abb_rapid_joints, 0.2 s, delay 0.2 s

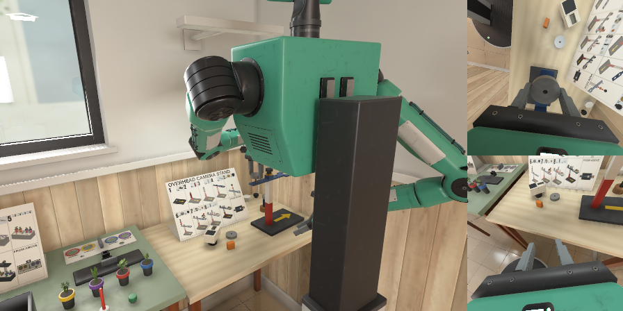R joints -48 21 -9 115 43 -18 137, 254 -206 167, 66 41 -64, 53 -85 0, 43. L joints 58 -15 -76 55 52 -89 -17, 559 -210 317, -1 0 -100, 99 11 -1, 57. Torso joints 945. Base. Camera -496 534 766, 83 -49 -26, -51 -86 -3
T_ROB_R: MoveAbsJ [-47.7,20.6,-9.1,114.9,43.2,-17.9,136.9], vmax, fine, tool0;
T_ROB_R: g_MoveTo 42.6;
T_ROB_L: MoveAbsJ [57.7,-15.4,-75.7,54.5,51.9,-89.0,-17.3], vmax, fine, tool0;
T_ROB_L: g_MoveTo 57.4;
Set_torso [945.0];
Set_base [0.0,0.0,0.0];

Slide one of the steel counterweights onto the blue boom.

T_ROB_L: MoveAbsJ [57.0,-15.2,-76.0,54.2,51.5,-87.9,-18.1], vmax, fine, tool0;
T_ROB_L: g_MoveTo 47.4;
Set_base [-0.1,0.0,0.0];
